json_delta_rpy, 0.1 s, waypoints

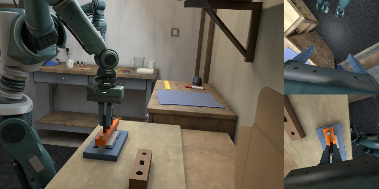R 172 -511 128, 0 1 -100, -75 66 0, 11. L 409 80 351, 0 0 -100, 0 100 0, 110. Base. Camera -165 -1198 409, 56 80 -23, 83 -56 5

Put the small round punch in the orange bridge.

{"right": {"position": {"x": -1.1, "y": -2.0, "z": 0.2}, "rotation": {"roll": -0.5, "pitch": 0.2, "yaw": 0.6}, "grip": 0.21}, "left": {"position": {"x": -0.1, "y": -0.2, "z": 0.1}}, "base": {"forward": 0.1, "left": 0.3, "turn_left": 0.0}}
